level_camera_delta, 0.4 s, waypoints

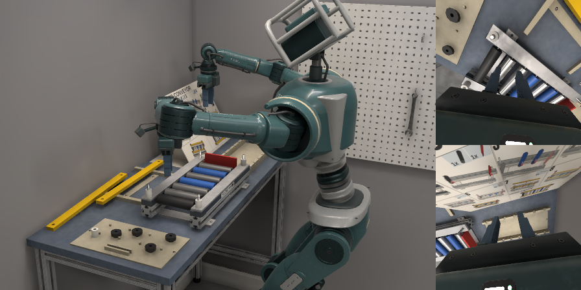R -33 566 2065, 0 100 1, 42 -1 91, 38. L -150 641 1528, 1 100 1, 1 -1 100, 32. Base. Camera 1586, 0 34 94, 100 -1 0

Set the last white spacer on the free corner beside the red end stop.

R500500500 L389505401499465501500 B500500500
